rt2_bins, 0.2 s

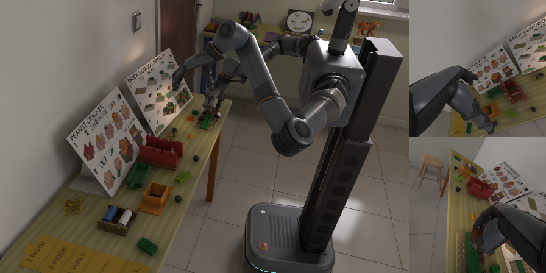R 487 -129 108, 0 4 -100, 69 73 3, 22, tips 17 27 123, 25 64 124, 6 68 125, -14 42 56. L 543 246 423, 0 0 -100, -100 0 0, 96, tips 17 13 122, 29 -106 123, 6 -107 125, -18 -107 121. Camera 424 1286 977, 5 -81 -59, -99 -12 7

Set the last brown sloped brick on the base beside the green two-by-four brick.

0 125 115 124 128 127 158 234 128 128 128 128 128 128 128 128 128 128 128 128 128 128 128 128 128 128 0 128 128 128 128 128 128 128 128 128 128 128 128
